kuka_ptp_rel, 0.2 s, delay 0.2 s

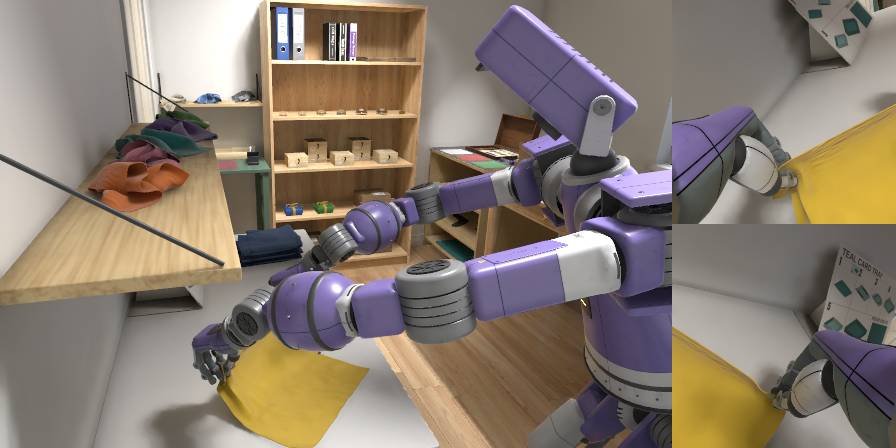R joints 89 30 -81 81 31 -63 79, 648 -113 888, 12 11 -99, 96 -25 9, 0, tips 16 43 124, 22 52 126, 4 46 125, -13 47 122. L joints 102 21 -102 45 100 -28 3, 715 105 889, 5 -16 -99, -93 34 -10, 0, tips 17 -39 125, 21 -52 126, 5 -43 123, -13 -47 121. Torso joints 456. Base. Camera 426 844 1460, 10 -94 -33, -99 -11 2

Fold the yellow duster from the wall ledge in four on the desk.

L: PTP_REL {A1 -0.12, A2 -0.20, A3 0.20, A4 -0.40, A5 0.18, A6 -0.10, A7 -0.37}
